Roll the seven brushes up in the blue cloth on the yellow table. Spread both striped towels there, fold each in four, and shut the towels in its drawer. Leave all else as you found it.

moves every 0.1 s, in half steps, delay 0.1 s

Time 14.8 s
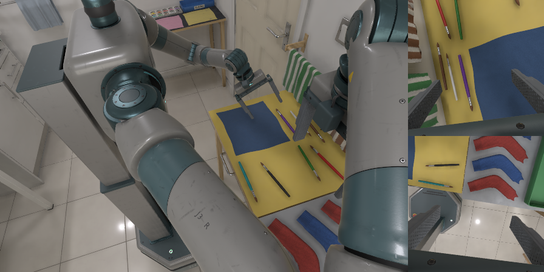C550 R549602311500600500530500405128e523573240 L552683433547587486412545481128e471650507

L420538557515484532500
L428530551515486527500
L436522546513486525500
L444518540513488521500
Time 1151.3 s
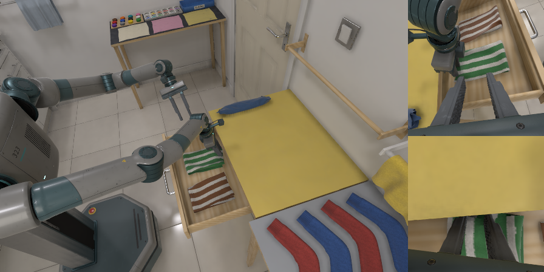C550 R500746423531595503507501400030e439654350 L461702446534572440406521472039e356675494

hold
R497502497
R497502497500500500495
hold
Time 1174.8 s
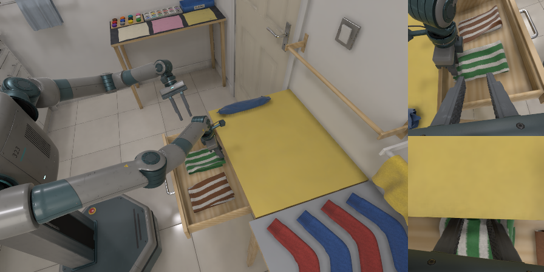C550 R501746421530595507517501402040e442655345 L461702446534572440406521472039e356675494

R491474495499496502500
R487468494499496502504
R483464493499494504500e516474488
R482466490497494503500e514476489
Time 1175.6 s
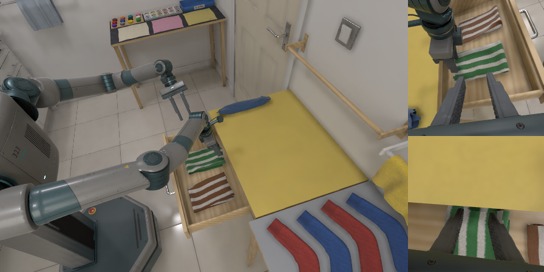C550 R498739420528596506522500402045e446649341 L461702446534572440406521472039e356675494

hold
hold
hold
R489496495502500501505
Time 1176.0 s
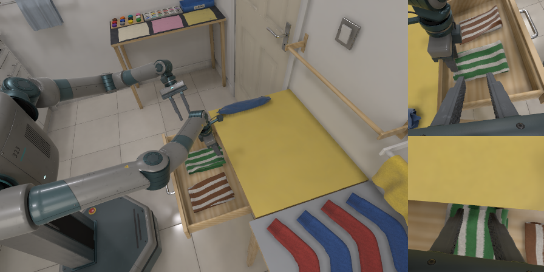C550 R497738420527596506522500403045e447649341 L461702446534572440406521472039e356675494

R478498491501498502503
R466498488
R456500485499496504500
R449502483499496504500
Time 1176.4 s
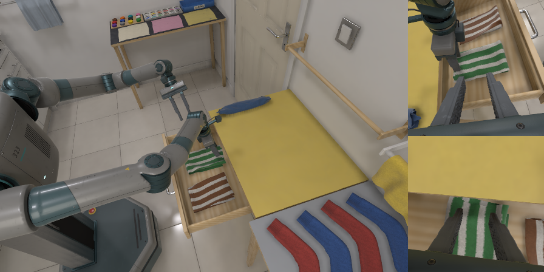C550 R494738419526596506523500403048e448649338 L461702446534572440406521472039e356675494

R446506480498496506500
R444510479498494506500
R444514479498494506503e507506477
R447516480498494506500
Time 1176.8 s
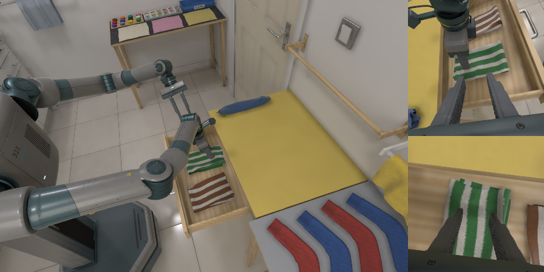C550 R486739416524597506526500403048e450649333 L461702446534572440406521472039e356675494

R451520483500496506500
R461522484
R470522487501498504500
R479516492
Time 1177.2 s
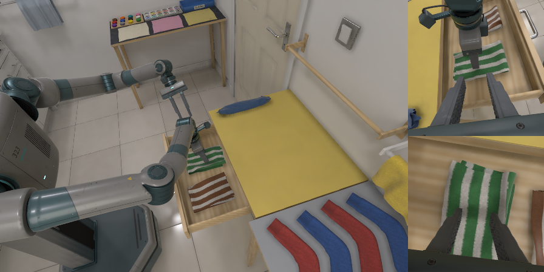C550 R479742414521598507528501404051e451651329 L461702446534572440406521472039e356675494

R489508495499498502500
hold
hold
hold
hold
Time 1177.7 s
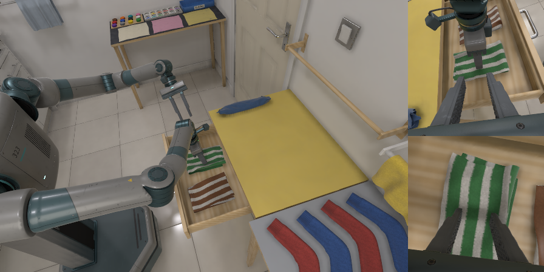C550 R478744413520598506529501404051e451652329 L461702446534572440406521472039e356675494

R498500499
hold
R498502499
hold
R499502498
R497500497
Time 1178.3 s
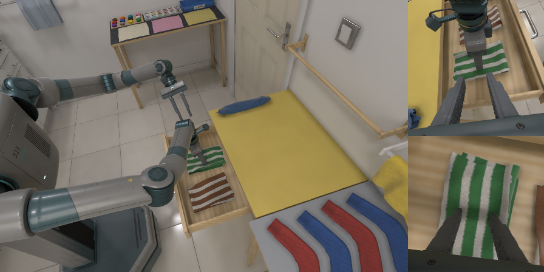C550 R478745413520598506529501404051e450652329 L461702446534572440406521472039e356675494

R493502496
R489500495
R487502494
R487502494
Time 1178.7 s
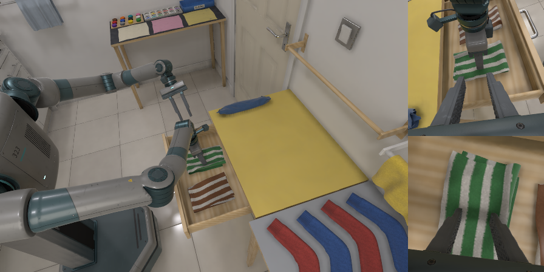C550 R477745413520598506529501404051e450653329 L461702446534572440406521472039e356675494

R485502494
R485502494
R485502494
R485502494
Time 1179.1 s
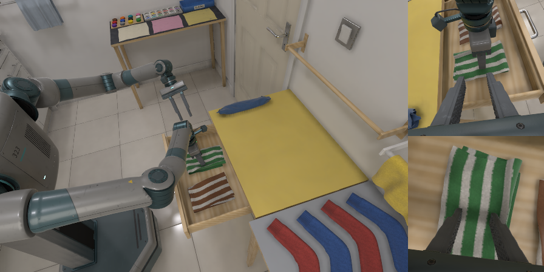C550 R475746413520598506529501404051e450653328 L461702446534572440406521472039e356675494

R485502494
R485502494
R485502494
R487502496
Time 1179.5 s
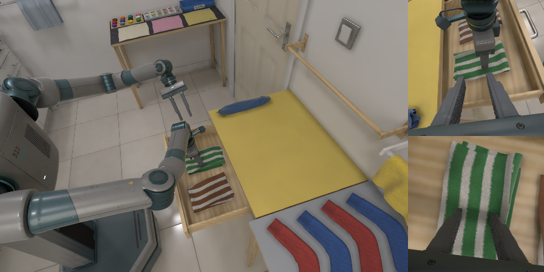C550 R473746412520598506528501404051e451654327 L461702446534572440406521472039e356675494

hold
hold
R497500497
hold
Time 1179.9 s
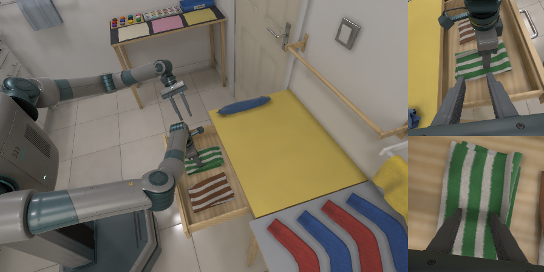C550 R472746411520598507528501404051e451654326 L461702446534572440406521472039e356675494

hold
R499492498
R499486498
R501478496
R504470495499500502500
R509466490
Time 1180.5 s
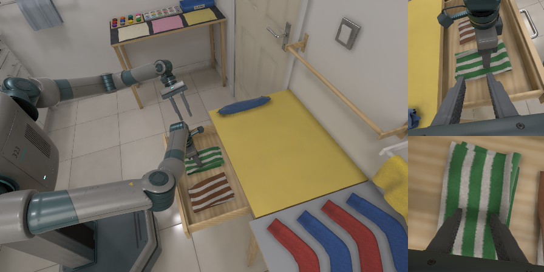C550 R472745411520598506529501404051e451653326 L461702446534572440406521472039e356675494

R513464485499500502496
R516466480499500502500
R520468475499500504494
R521472471
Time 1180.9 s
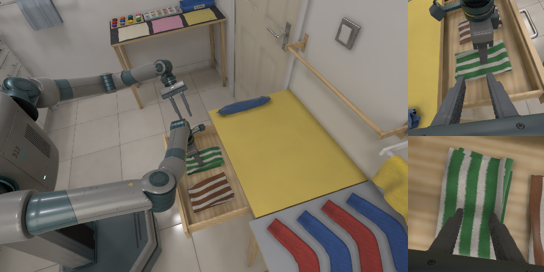C550 R473740410519598506529500404047e453651324 L461702446534572440406521472039e356675494

R522476469499500502497
R520482468498500501500
R517486470
R512492472499500502500
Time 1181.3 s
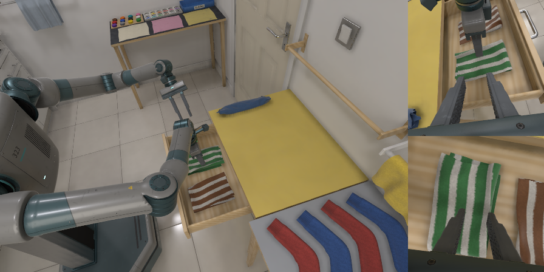C550 R477737405518598506529500404041e454648320 L461702446534572440406521472039e356675494

R509496476499500502500
R506498481
R503498488500500500503
R499498496500500500500
